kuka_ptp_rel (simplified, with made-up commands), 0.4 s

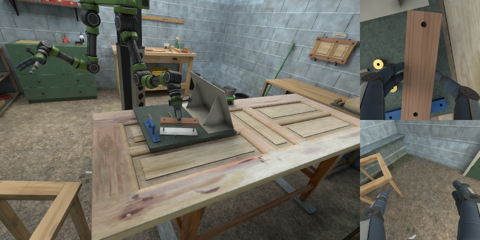R joints 10 2 124 55 -85 66, 596 -191 999, 83 12 -54, 14 -99 0, 126, tips 0 -75 146, 12 74 147, -12 74 147. L joints 76 29 84 13 -73 142, 228 828 898, -15 16 -97, 74 67 0, 54, tips 0 34 144, 12 -36 146, -12 -36 146. Torso joints 584. Base. Camera 899 1270 1373, -72 -47 -51, -59 80 10

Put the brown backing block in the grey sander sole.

L: PTP_REL {A1 -0.08, A2 -0.32, A3 -0.47, A4 0.01, A5 0.79, A6 -0.12}
L: GRIP(38.6)
